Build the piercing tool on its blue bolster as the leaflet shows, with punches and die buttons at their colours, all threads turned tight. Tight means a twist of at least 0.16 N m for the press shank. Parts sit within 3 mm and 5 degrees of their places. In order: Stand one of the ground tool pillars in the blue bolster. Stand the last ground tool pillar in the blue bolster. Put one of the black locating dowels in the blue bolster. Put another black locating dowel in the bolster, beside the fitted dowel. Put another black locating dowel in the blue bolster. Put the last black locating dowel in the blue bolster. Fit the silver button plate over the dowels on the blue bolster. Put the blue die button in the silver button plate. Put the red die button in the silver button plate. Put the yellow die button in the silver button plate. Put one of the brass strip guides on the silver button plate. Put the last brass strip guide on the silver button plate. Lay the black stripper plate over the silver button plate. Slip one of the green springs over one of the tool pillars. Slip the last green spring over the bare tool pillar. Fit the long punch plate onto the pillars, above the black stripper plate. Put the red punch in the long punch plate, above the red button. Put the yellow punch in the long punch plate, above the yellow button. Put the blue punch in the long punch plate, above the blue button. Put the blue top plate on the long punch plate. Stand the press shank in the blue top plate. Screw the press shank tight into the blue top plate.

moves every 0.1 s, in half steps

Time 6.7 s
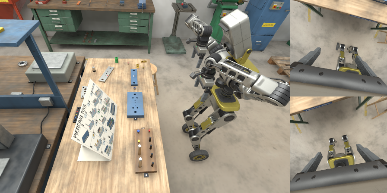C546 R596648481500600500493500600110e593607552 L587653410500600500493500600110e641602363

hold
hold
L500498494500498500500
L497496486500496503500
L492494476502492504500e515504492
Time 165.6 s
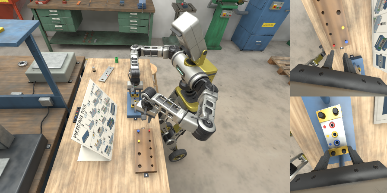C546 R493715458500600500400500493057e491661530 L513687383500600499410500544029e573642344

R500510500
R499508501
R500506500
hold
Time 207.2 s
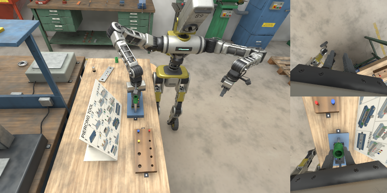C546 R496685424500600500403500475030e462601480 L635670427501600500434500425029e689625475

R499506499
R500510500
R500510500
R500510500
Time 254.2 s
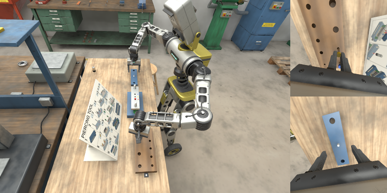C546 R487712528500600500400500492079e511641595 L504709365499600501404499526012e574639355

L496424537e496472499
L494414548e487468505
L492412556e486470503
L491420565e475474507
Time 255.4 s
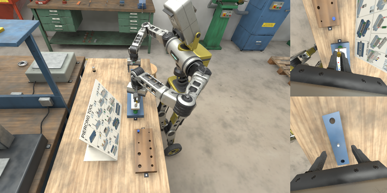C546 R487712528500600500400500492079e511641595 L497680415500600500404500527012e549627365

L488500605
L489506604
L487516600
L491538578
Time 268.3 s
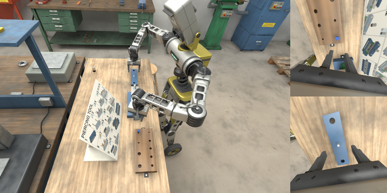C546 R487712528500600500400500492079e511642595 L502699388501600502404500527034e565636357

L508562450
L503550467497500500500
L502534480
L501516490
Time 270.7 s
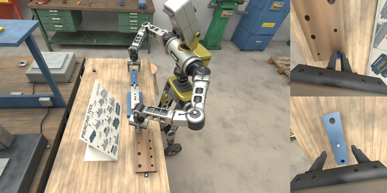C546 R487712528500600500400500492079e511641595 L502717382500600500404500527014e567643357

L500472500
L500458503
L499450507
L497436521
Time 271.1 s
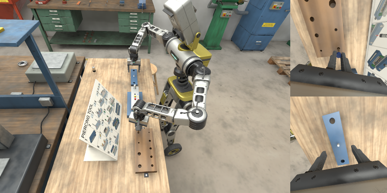C546 R487712528500600500400500492079e511641595 L502709383500600500404500527014e568640356

L496426537
L494416551
Re500500500 L493412558e471464508
L491418565
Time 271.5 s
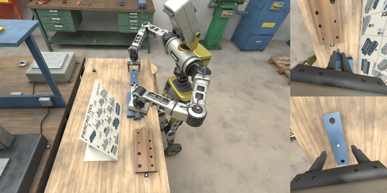C546 R487712528500600500400500492079e511641595 L501692392499600500404500527014e564634357

L490430575
L488452590
L486470598
L486486604
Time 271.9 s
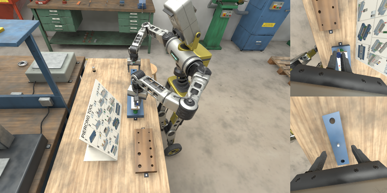C546 R487712528500600500400500492079e511641595 L499681411500600500404500527014e553630363

L486494607e428486548
L486500607
L485502605500498500500
L486510604
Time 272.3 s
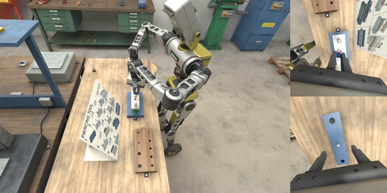C546 R487712528500600500400500492079e511641594 L496681433500600499404500527014e537628375

L486518598
L489538580
L492554556
L496552529e485522519
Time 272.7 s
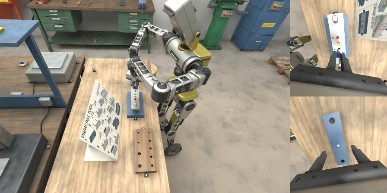C546 R487712528500600500400500492079e511641595 L493688450500600499404501526014e527631387

L498538511e493510510
L500520503e500504500
Le500504500
hold
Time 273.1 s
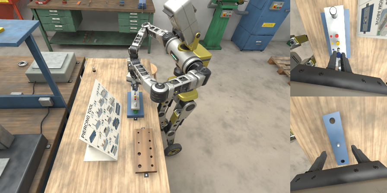C546 R487712528500600500400500492079e511642595 L493693452500600499404500526014e526633388

hold
L500504500
L500506500
L500506500
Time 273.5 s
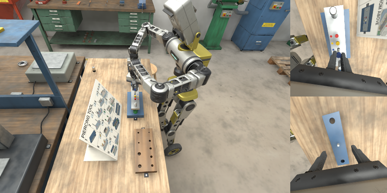C546 R487712528500600500400500492079e511642595 L493694452500600499404500526014e526633388

L500506500
hold
hold
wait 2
L499500501
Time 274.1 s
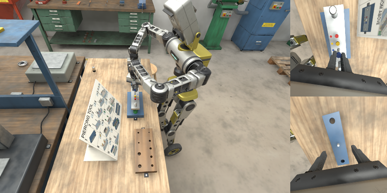C546 R487712528500600500400500492079e511642595 L493695452500600499404500526014e526634388

L499502501
L501504501
L501508501
L500510500
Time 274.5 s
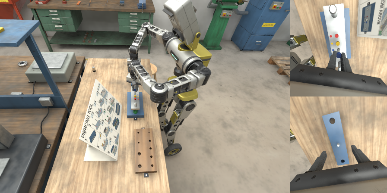C546 R487712528500600500400500492079e511642595 L493695452500600499404500526014e526634388

L500510500
L500510500
L500510500
L500510500
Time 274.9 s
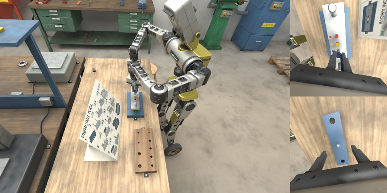C546 R487712528500600500400500492079e511642595 L493698452500600499404500526014e526636388

L500510500
L500510500
L500510500
L500510500
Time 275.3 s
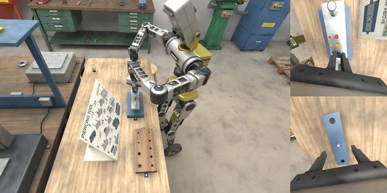C546 R487712528500600500400500492079e511642595 L493700452500600499404500526014e526637388

L500512500
L500510500
L500510500
L500510500
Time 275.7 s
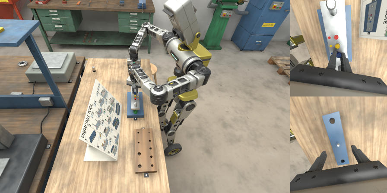C546 R487712528500600500400500492079e511642595 L493702452500600499404500526014e526638389

L500510500
L499510501
L499508501501500501500
hold
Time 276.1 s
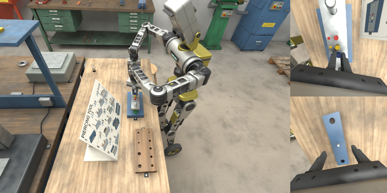C546 R487712528500600500400500492079e511642595 L493704452500600499404500526014e526639389

hold
R500512500
R500526500
R501542499
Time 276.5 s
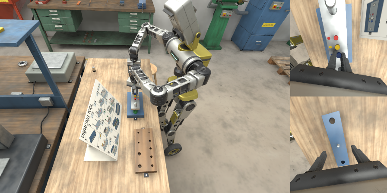C546 R487714528500600500400500492079e511642594 L493704452500600500404500526014e526639388

R500552497
R500550497
R499544499
R500536500
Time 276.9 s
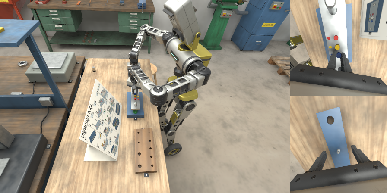C546 R487724528500600500400500492079e509646592 L493704452500600500404500526014e526639388

R500528500
R500516500
hold
hold
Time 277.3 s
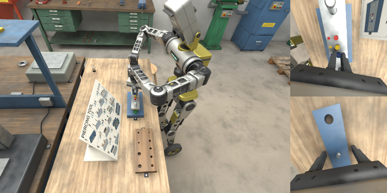C546 R487728528500600500400500492079e508647592 L493704452500600500404500526014e526639388

hold
R500500500500500500460
R500500500500500500460
R500500500500500500460
R500500500500500500490
R500500500500500500490
R500500500500500500490
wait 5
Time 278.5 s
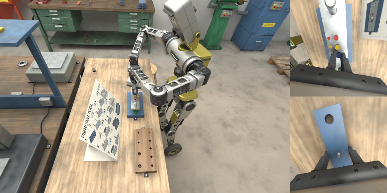C546 R487728528500600500400500492058e508647592 L493704452500600500404500526014e526639388

R500490500 L500502500500500500510
R500478500 L500498500500500500509
R499460499 L500488500
R497440497499500501500 L501472499
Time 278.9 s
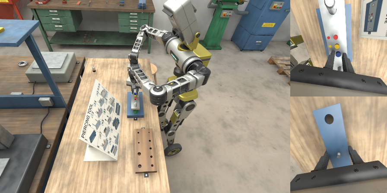C546 R487724528500600500400500492058e509646592 L493702452500600500404500527023e526639389

R500416497 L504450493
R500404497 L509436484
R498396496e509484505 L522450452e531468458
R500394489e500474503 L535474421e554480433
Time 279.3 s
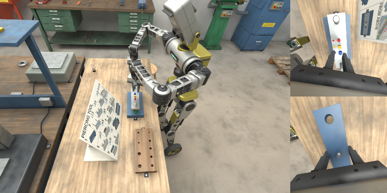C546 R487706528500600500400500492058e511642595 L496692445500600500404500526023e529633384

R503398464e474476484 L541488405e569492419
R506408435e444484460 L543492403e575496427
R509440408e419504431 L544496402e583498430
R507466392e410510409 L543494403
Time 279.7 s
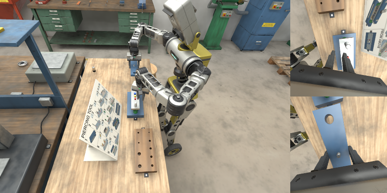C546 R488691513500600500400500492058e501640587 L505690425499600500404499526023e545632368

R509484384e414510399 L541494402
R509486384e425508390 L543494403
R511486385e437504385 L543494403
R511488385e448500385 L543494406
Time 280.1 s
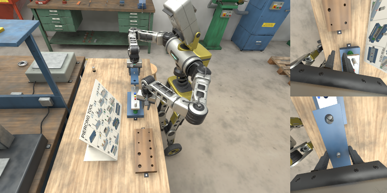C546 R490691489500600501400500492058e484642563 L513689404500600500404500526023e565632357

R511488385e461500383 L539494413
R509486386e472498385 L534494425500500500500
R509486389e484496385 L524496444
R508488393e493494393 L517498464
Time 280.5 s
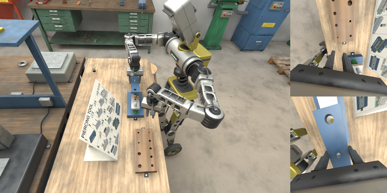C546 R492691465500600501400500492058e478643538 L520688390499600500404499527023e582632354

R507486403e500492405 L508498483
R505486418e505492421
R504488433e507492436
R503492446e508492450
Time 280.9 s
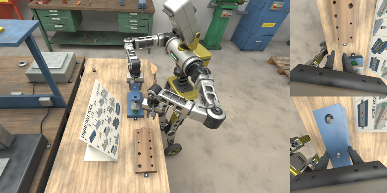C546 R494690449500600501400500492058e479642520 L520688388500600500404500526023e584632354

R503498467e506498470
R501504484e502504491
Re501502496
hold
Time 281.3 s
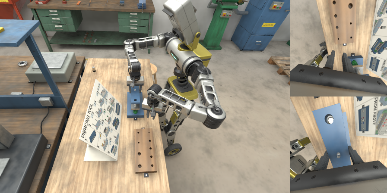C546 R494692445500600500400500492058e480643516 L520688389500600500404500526023e583632353

R500490500
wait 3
R501492501500502500500
R503494503
R503498503
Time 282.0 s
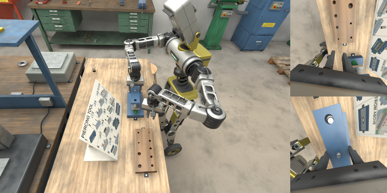C546 R494693445500600500400500493058e480643516 L520688389500600500404500526023e583632353

R501500501
R501500501
R501500501
R503500500
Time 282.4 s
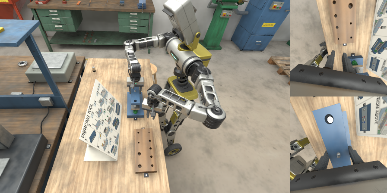C546 R494695446500600500400500493058e480645516 L520688389500600500404500526023e583632353

R501502499
R501500499
R500500500
R501500501
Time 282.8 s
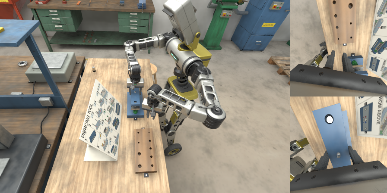C546 R494698445500600500400500493058e480646516 L520688389500600500404500526023e583632353

R501502501
R501500501
R500500500
R500500500
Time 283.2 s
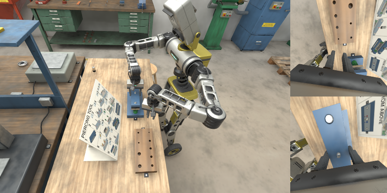C546 R494700445500600500400500493058e480647516 L520688389500600500404500526023e583632353

R503500500
R503500500
R503500500
R500502500
